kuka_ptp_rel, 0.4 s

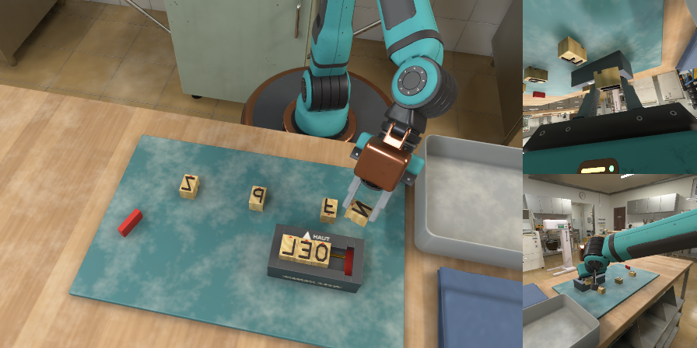R joints -24 -8 115 -43 43 62, 672 156 103, 70 -20 -69, 25 97 -3, 39. Camera 1080 98 745, -54 -17 -82, -30 95 1

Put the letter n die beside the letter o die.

PTP_REL {A1 -2.04, A2 4.97, A3 -5.14, A4 -3.78, A5 13.29, A6 14.56}
GRIP(0.4)
